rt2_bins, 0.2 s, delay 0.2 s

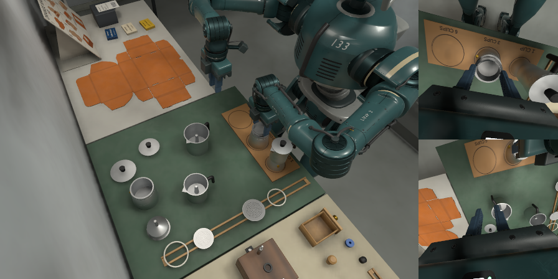R 399 -132 1024, 0 0 -100, 0 100 0, 26. L 286 5 885, -9 0 -100, 1 100 0, 54. Base. Camera 750 447 1674, -28 -50 -82, -87 49 0

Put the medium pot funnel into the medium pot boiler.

0 128 128 128 128 128 128 194 127 128 128 127 125 128 149 128 128 128
